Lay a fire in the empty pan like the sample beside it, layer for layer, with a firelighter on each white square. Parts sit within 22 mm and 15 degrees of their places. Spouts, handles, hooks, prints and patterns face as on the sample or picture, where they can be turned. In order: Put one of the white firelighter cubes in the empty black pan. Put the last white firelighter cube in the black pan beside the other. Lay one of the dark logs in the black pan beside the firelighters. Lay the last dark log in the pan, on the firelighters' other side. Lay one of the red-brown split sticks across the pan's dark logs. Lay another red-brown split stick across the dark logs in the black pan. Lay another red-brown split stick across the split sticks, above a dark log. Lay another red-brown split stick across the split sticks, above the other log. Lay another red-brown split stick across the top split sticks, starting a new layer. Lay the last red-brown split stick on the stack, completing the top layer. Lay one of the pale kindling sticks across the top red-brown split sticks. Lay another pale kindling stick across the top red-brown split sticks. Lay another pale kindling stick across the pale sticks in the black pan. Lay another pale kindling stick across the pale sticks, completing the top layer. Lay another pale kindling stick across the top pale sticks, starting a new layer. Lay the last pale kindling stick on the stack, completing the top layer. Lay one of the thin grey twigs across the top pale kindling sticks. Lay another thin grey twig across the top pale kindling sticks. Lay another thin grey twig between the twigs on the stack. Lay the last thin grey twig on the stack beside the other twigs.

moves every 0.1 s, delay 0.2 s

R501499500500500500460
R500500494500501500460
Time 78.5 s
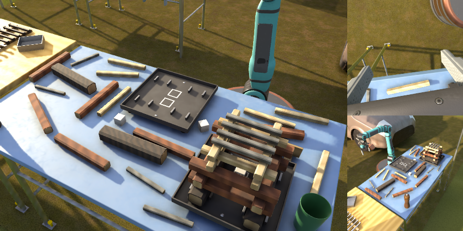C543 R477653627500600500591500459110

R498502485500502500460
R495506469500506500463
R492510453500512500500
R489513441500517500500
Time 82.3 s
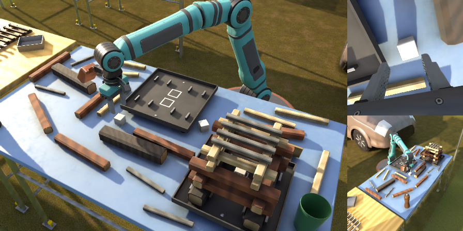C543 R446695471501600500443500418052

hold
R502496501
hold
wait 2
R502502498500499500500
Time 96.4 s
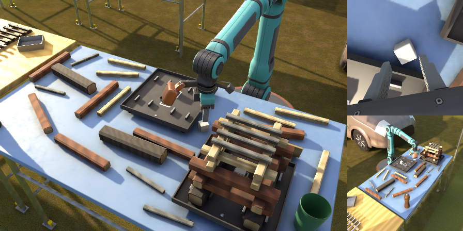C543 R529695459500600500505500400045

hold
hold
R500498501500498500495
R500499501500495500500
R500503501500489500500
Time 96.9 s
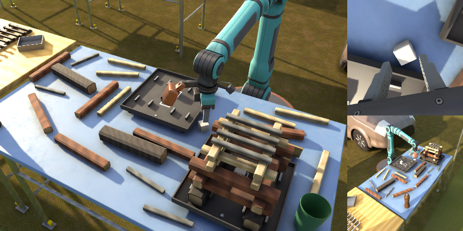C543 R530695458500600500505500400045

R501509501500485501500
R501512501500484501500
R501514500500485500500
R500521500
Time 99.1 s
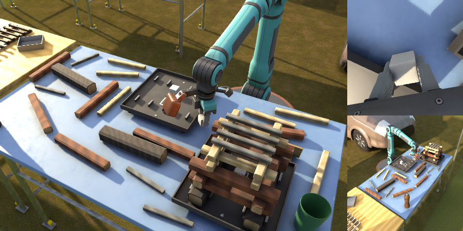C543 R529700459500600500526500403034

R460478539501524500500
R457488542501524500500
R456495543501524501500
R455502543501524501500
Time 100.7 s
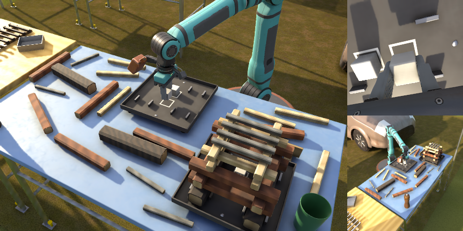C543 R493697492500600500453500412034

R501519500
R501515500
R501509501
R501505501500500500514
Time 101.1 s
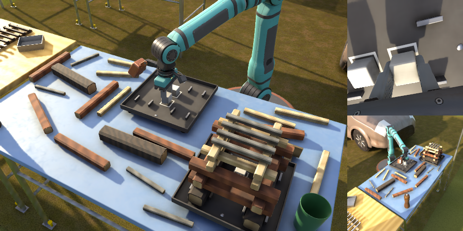C543 R493702492500600500453500412034

hold
R501500500
hold
hold
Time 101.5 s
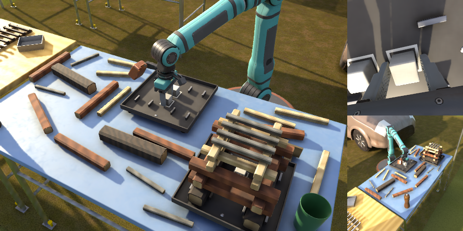C543 R493704492500600500453500412048

hold
R501489501
R501479500
R501466500
R499460496
R492462484
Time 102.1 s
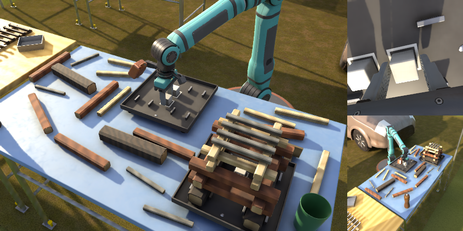C543 R493702492500600500453500412048

R485469470
R477480456
R472488447500499500515
R470494443
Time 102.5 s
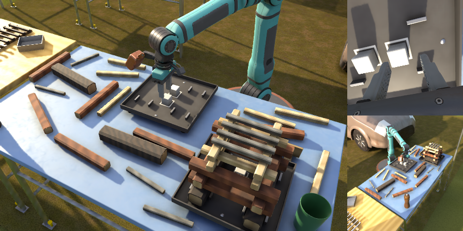C543 R491689487500600500453500412048

R470498441
R470500442
R470502442
R469504442
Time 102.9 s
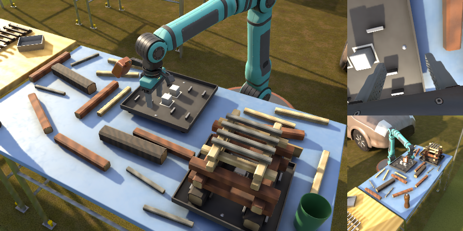C543 R481687469500600501453501412063

R470506442
R471508445499499500500
R474511451
R481513464
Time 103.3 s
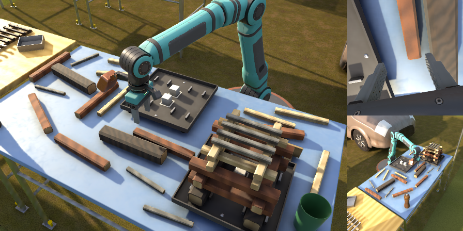C543 R470688449500600501454501411063

R489514477
R495509489
R499504496
hold
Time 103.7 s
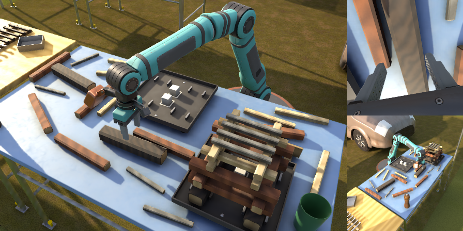C543 R462693435501600500454501411063

hold
hold
R501510501
R501521500
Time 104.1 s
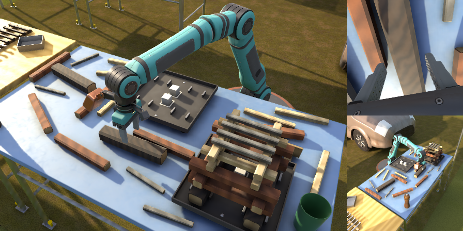C543 R462694433501600500454500411063

R501533500
R501536500
R501530501
R501520501
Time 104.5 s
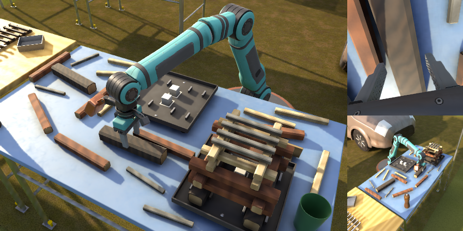C543 R462702433501600500454500411063

R502510501
hold
hold
R501498500500500501460
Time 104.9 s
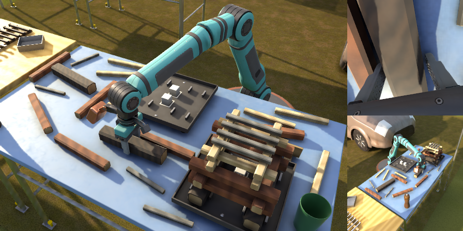C543 R462709433501600500454500411063

R501498500500500500460
R501498500500500500460
R501498501500500500490
R501497501500500500490
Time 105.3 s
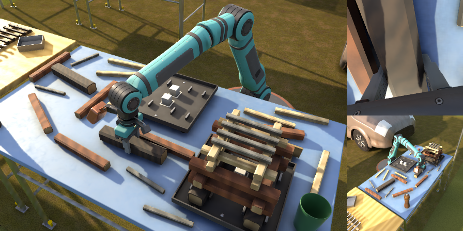C543 R462709433500600500454500411050

R501488501500500500490
R502477501
R505463504500495501500
R510453509500489501500
R516455516500483500500
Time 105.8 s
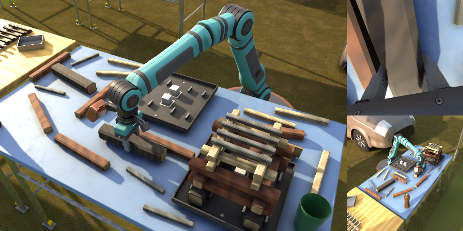C543 R462706433500600500454500411050

R522462522500479500500
R527472527500477500500
R530479530500476500500
R532484532500477500500
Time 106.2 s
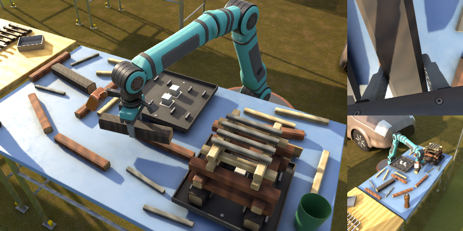C543 R467692439500600500473500404050

R533488532500477500500
R533491533500476500500
R533492533500476500500
R533494534500476500500
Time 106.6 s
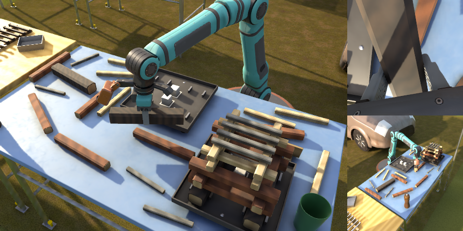C543 R477687449500600500501500400050

R534495533500477500500
R534496533500476500500
R534496533500476500500
R533497534500476500500
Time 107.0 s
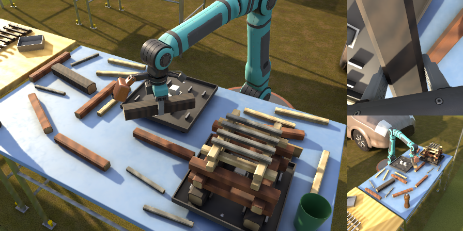C543 R488686461500600500529500404050

R533498534500477500500
R534500533500477500500
R534501533500477500500
R534504533500476500500
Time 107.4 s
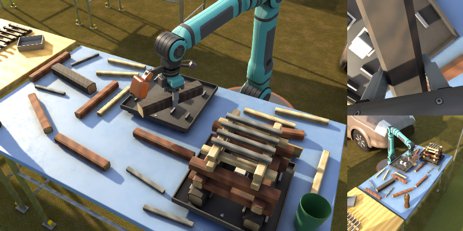C543 R499686472500600500555500417050

R532506532500476500500
R530511530501477500500
R526515526501479500500
R519518519500484499500
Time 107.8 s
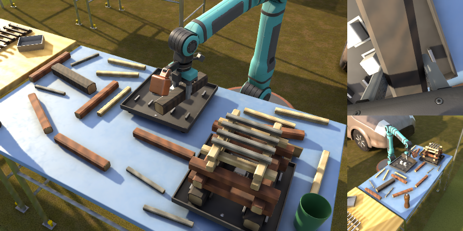C543 R510688483500600500576500436050

R512518511500488499500
R506512505
R502506502500497500500
hold
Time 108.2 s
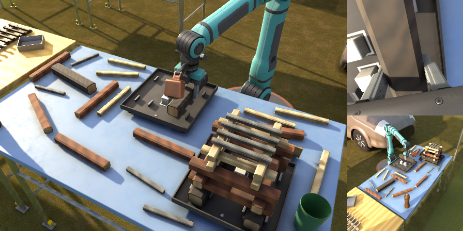C543 R516694489500600500587500451050

hold
hold
R501506500
R501515500
R501518500
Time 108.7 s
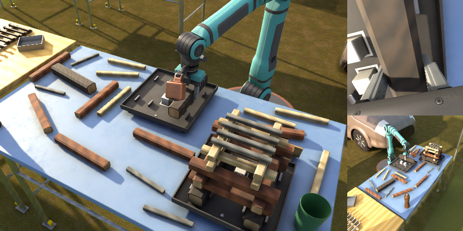C543 R516695489500600500588500453050

R501514500
R501508501
R501505501500500500514
hold
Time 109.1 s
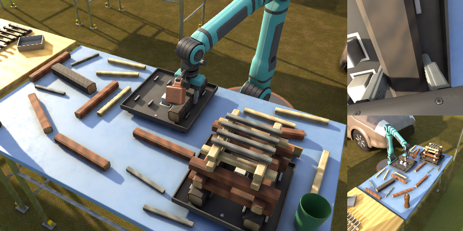C543 R516701489500600500588500452050

hold
hold
hold
hold
R501488500
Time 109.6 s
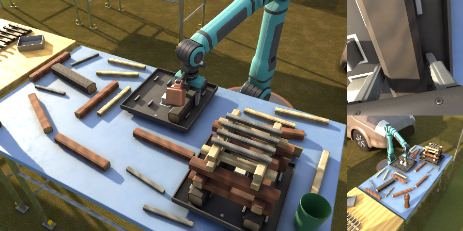C543 R516702489500600500588500452064

R501477500
R501462501
R498456502500499500500
R486458506500497500500
R471468511500493500500
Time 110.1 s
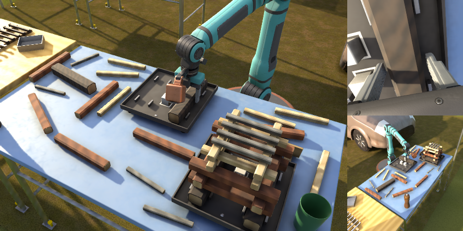C543 R516696489500600500588500452064

R454480518500488500500
R443488522500484500506
R436494525500481501500
R434497526500480501500
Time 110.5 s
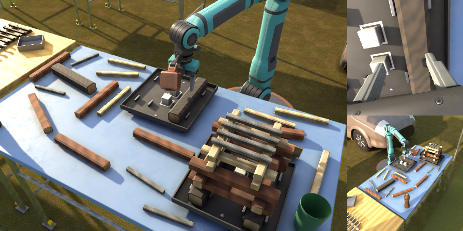C543 R508685492500600500591500459064

R434499526500480501500
R435500526501480500500
R435501525501480500500
R434501525501479500500
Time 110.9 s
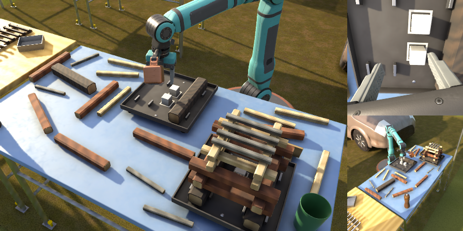C543 R486683500500600499598500480070

R434501525500480501500
R434501526500480501500
R435502526500480501500
R435502526500480501500
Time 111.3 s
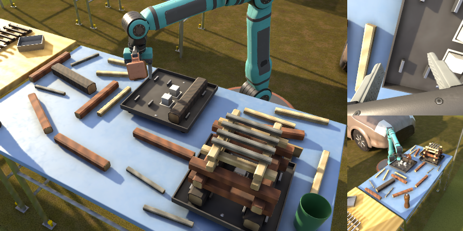C543 R463684508501600500600499505070

R435503525500480501500
R435503525500480500500
R434503525501480500500
R434504525501480501500
